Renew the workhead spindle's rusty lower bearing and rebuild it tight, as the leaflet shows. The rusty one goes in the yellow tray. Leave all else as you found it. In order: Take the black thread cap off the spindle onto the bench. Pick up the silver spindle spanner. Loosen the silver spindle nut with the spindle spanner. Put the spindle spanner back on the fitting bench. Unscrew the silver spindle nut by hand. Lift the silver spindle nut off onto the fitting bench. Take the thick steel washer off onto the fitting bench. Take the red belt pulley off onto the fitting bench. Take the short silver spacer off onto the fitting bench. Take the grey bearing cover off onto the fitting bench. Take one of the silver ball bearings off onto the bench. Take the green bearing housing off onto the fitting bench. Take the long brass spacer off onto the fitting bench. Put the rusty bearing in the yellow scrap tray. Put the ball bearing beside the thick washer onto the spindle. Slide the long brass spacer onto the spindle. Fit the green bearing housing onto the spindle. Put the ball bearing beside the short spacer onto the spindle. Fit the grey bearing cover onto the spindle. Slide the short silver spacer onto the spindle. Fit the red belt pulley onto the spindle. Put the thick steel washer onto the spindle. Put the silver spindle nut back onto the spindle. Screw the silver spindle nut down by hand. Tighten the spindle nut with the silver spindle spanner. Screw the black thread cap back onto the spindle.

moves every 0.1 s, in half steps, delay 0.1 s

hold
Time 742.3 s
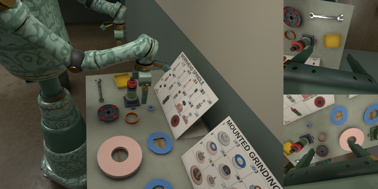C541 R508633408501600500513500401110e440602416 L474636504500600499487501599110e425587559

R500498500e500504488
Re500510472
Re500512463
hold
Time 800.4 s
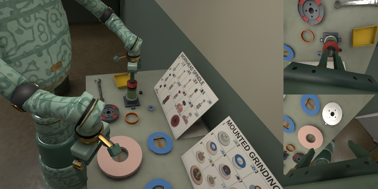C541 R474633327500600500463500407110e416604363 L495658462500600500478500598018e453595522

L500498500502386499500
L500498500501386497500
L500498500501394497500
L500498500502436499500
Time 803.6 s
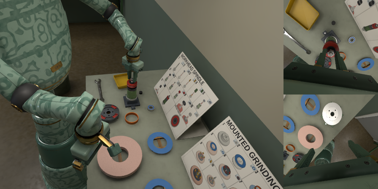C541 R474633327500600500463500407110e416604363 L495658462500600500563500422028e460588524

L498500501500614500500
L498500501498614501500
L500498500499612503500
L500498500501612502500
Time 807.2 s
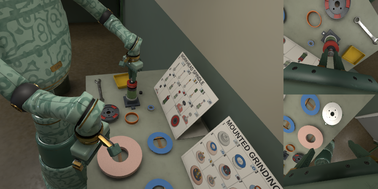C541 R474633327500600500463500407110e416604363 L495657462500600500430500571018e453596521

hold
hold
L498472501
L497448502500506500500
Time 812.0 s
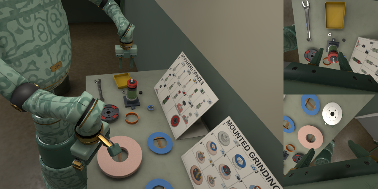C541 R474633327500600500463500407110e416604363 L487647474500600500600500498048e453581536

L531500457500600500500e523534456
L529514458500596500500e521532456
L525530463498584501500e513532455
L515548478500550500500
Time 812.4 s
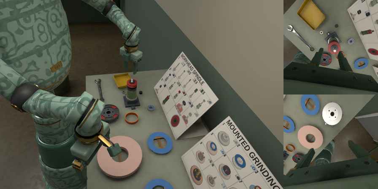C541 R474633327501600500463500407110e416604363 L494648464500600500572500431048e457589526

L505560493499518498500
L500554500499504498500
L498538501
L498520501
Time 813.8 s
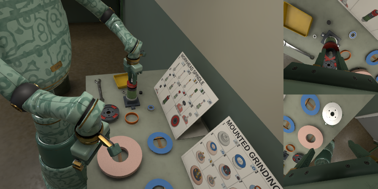C541 R474633327500600500463500407110e416604363 L495661462500600500561500420033e455594522

L500444500
L507432492
L517434481
L538456455
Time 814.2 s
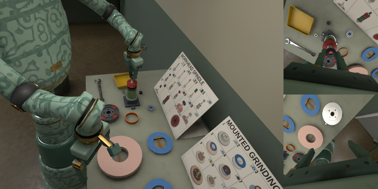C541 R474633327501600500463500407110e416604363 L497648460500600499560499420033e460589523

L558486429e542522420
L563524424
L554556434
L538582455
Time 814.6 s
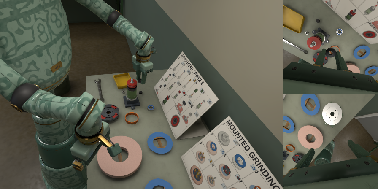C541 R474633327500600500463500407110e416604363 L510652445498600500560501420033e467595504

L525600472
L515610482
L509612488
L506612494
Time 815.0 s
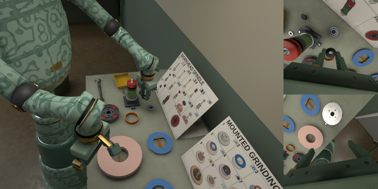C541 R474633327501600500463500407110e416604363 L514676440498600500560501420033e465600490

L503610498
L500594500
L500572500
L501550502
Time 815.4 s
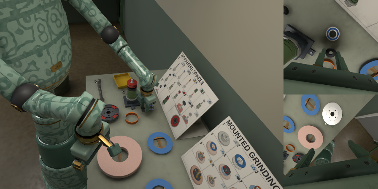C541 R474633327501600500463500407110e416604363 L514696439499600500560500420033e465601474

L501530502
L499514503
hold
hold
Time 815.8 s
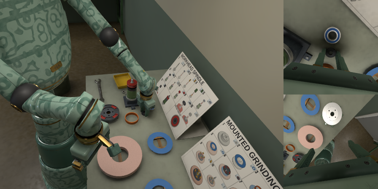C541 R474633327501600500463500407110e416604363 L514700439500600500560500420033e466599467

hold
L498502504
L498500504500500500516
hold
hold
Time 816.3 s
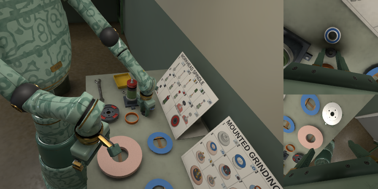C541 R474633327501600500463500407110e416604363 L514699439500600500560500420049e465600469

hold
L500496500
L498474501
L498446501
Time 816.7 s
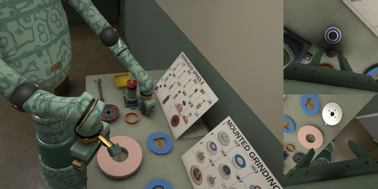C541 R474633327500600500463500407110e416604363 L514699439500600500560500420049e465601473

L498420504
L496404505
L494396506
L491396508501500502524
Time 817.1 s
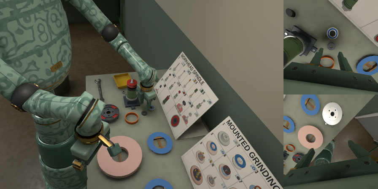C541 R474633327500600500463500407110e416604363 L514680440500600499560499420049e464601490

L488396511
L485398518
L477402527
L467412540
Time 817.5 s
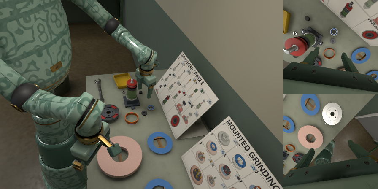C541 R474633327500600500463500407110e416604363 L511657443501600499560499420073e465597502

L451440556
L439470570
L441498569
L451520559
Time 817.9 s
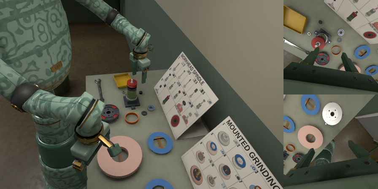C541 R474633327500600500463500407110e416604363 L501646456501600499561499420073e460591520

L470546536
L487564514
L497562502
L498550501
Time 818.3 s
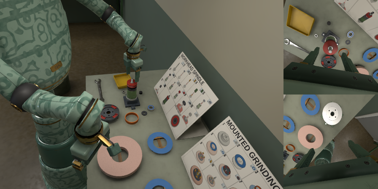C541 R474633327500600500463500407110e416604363 L495658462500600500561500420073e455594522

L498540501
L498532501
L499518498
hold
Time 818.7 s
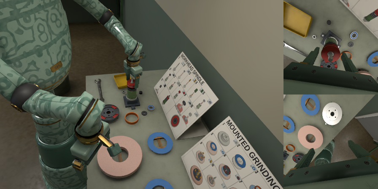C541 R474633327501600500463500407110e416604363 L495666462499600500561500420073e453597520

hold
L499498503500500500460
L499498503500500500460
L500500500500500500460
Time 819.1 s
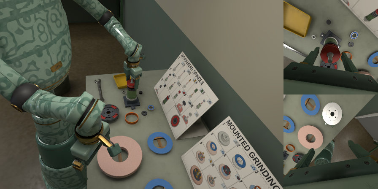C541 R474633327500600500463500407110e416604363 L495666462500600500561500420057e453596520

L499500498500500500490
L499500498500500500490
L500500500500500500490
hold
hold
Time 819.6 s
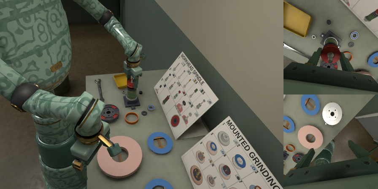C541 R474633327501600500463500407110e416604363 L495666462499600500561500420057e453597520

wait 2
L500472500
L498442501
L498426501
L503422505500500500500
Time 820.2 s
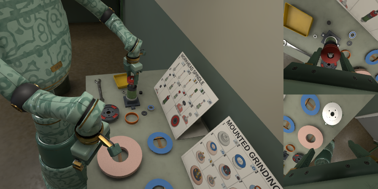C541 R474633327500600500463500407110e416604363 L495656462500600500561500420057e456592523

L518436527e512468525
L533458553e502468531
L546482575
L553504587
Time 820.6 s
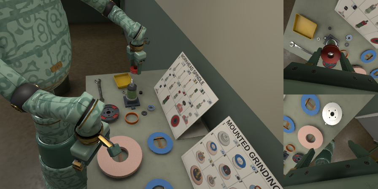C541 R474633327501600500463500407110e416604363 L502646473500600500561500420057e457585530

L551534584
L544560572
L534582554
L526596541
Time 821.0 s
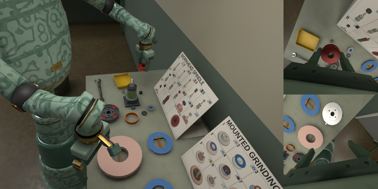C541 R474633327501600500463500407110e416604363 L513662490499600499561500420057e455586531

L516604528
L510608517
L506608510
L503604505
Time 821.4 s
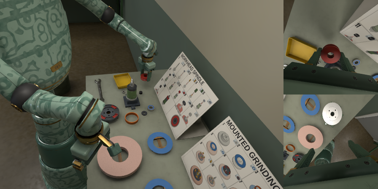C541 R474633327501600500463500407110e416604363 L515683494499600499561500420057e455596520

L501588502
L500568500
L499546498
L501528497
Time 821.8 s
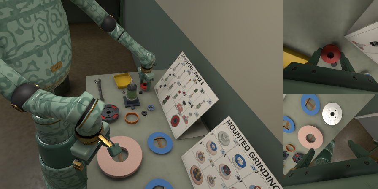C541 R474633327500600500463500407110e416604363 L515699494500600500561500420057e457601508

L501512497
hold
hold
L497502499
L497500499500500500515
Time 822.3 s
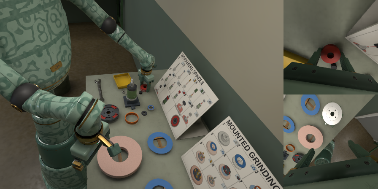C541 R474633327501600500463500407110e416604363 L515700494500600500560500420057e458601506

hold
L499500498
hold
L499494498
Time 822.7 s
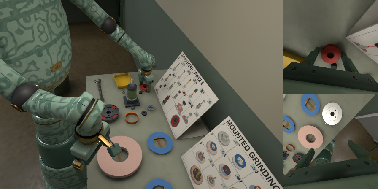C541 R474633327500600500463500407110e416604363 L515700494500600500560500420072e458601506

L499470498
L497442499
L497416499
L495400496
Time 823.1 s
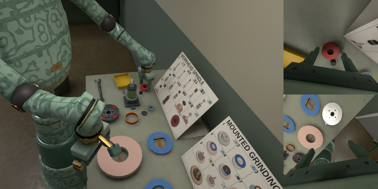C541 R474633327500600500463500407110e416604363 L515691494500600500561500420072e455598517

L494392490
L491390484499500503470
L485394478
L480396470e503464533
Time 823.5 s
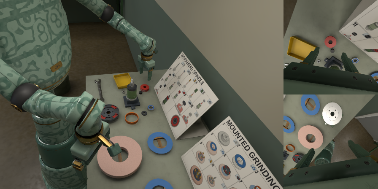C541 R474633327500600500463500407110e416604363 L513667491501600500561500420046e454588529

L471406454
L463420440
L454446425
L445472414
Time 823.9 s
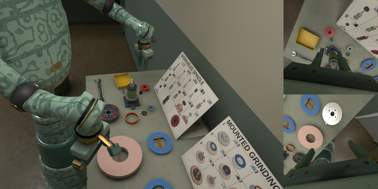C541 R474633327500600500463500407110e416604363 L507648481500600500561500420042e456584531

L446496415500500500500
L455516427
L471544454
L486566480e480540473
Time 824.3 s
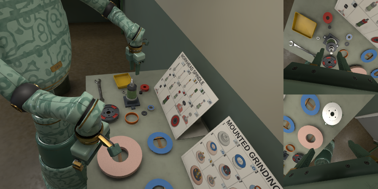C541 R474633327500600500463500407110e416604363 L496649463500600500560500420042e457591524

L495574496
L498570501
L498556501
L500538500
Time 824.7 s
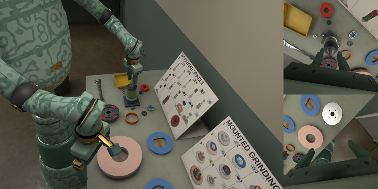C541 R474633327500600500463500407110e416604363 L495665462500600500561500420042e453597520

L501518502
hold
hold
hold
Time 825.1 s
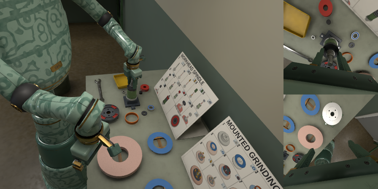C541 R474633327500600500463500407110e416604363 L495669462500600500560500420042e452598519

L500500500500500500460
L500500500500500500460
L499500498500500500473
hold
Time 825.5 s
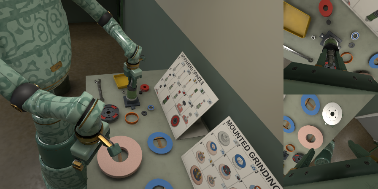C541 R474633327500600500463500407110e416604363 L495669462500600500560500420026e452598519

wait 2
L500470500
L500440500
L500422500
L499416503
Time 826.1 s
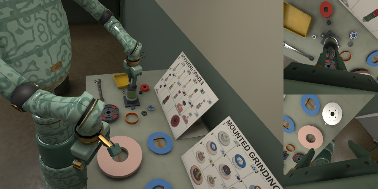C541 R474633327500600500463500407110e416604363 L495660462500600500560500420026e455594522

L504422519
L509436539e507462535
L515462570
L519488597
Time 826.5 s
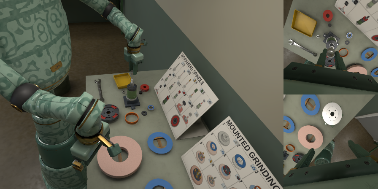C541 R474633327500600500463500407110e416604363 L497645468500600500560500420026e456585531

L523500612
L524506613
L525516611e475458540
L524526606
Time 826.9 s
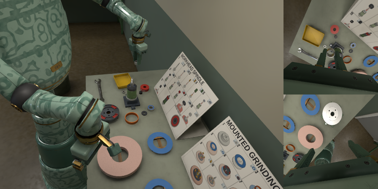C541 R474633328501600500463500407110e416604363 L502646493500600500560500420026e450574543

L522538603500500500500
L522550598
L519566588
L516580576
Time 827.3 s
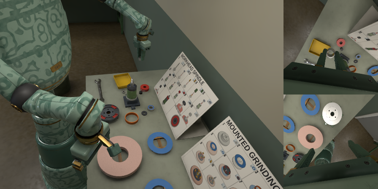C541 R474633327501600500463500407110e416604363 L507656515500600499561500420026e447573544

L513592562
L511600547
L509606532
L505608520
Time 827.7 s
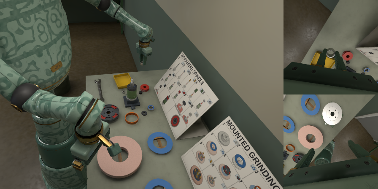C541 R474633327501600500463500407110e416604363 L510677528499600499561500420026e448588534

L502594508
L502574499
L502550496
L500530496502500499500
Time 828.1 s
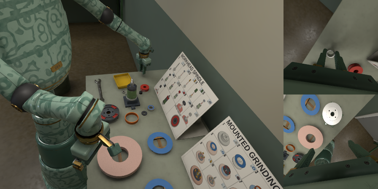C541 R474633327500600500463500407110e416604363 L510696530500600499561500420026e455596519

L500514496
hold
hold
hold
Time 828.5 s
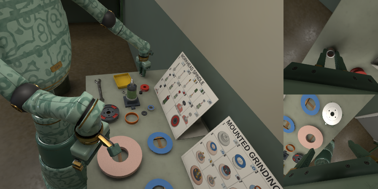C541 R474633327501600500463500407110e416604363 L510698530500600500561500420026e456597517

L501502497500500500516
hold
hold
hold
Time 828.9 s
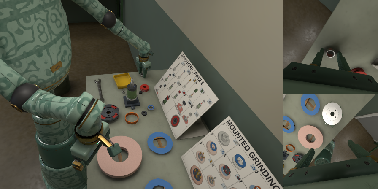C541 R474633327500600500463500407110e416604363 L510699530500600500561500420042e456597516

L499482498
L499454498
L498426497
L496402489
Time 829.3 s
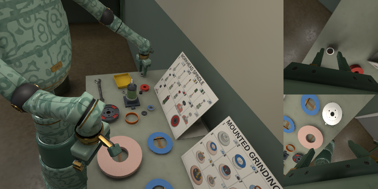C541 R474633327500600500463500407110e416604363 L510690530500600501561500421042e450593527

L491392477
L492392466
L488398451498500504530
L485406437
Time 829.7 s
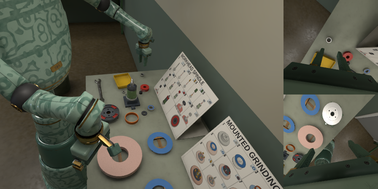C541 R474633327500600500463500407110e416604363 L509666523501600500561500421057e446579542

L482418425498500501500
L478432414
L476446403
L477458396
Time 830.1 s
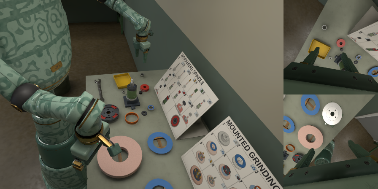C541 R474633327500600500463500407110e416604363 L504651504501600500561500421072e448572544

L476470391
L476480391e522550457
L475488389
L475496389
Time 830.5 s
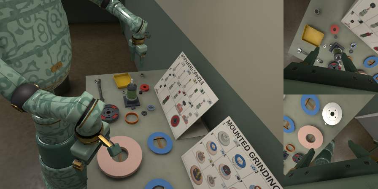C541 R474633327500600500463500407110e416604363 L499646480500600500561500421072e453582536

L478508402
L483526422
L488550451
L494574482
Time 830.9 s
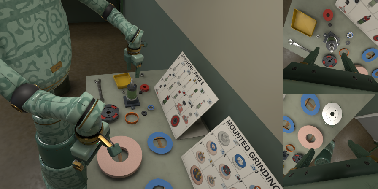C541 R474633327500600500463500407110e416604363 L495652463499600500561500420072e456592524

L499582498
L498576501e475532477
L498562501
L499546503
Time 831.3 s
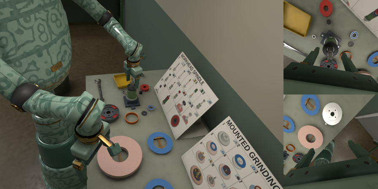C541 R474633327501600500463500407110e416604363 L495669462499600500561500420072e452599518

L500528504
hold
L498502501499500498460
L500500500500500500460
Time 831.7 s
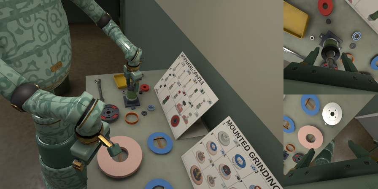C541 R474633327500600500463500407110e416604363 L495672462500600499561500420061e451600518

L500498500500500500460
L500498500500500500490
L500498500500500500490
L500498500500500500490
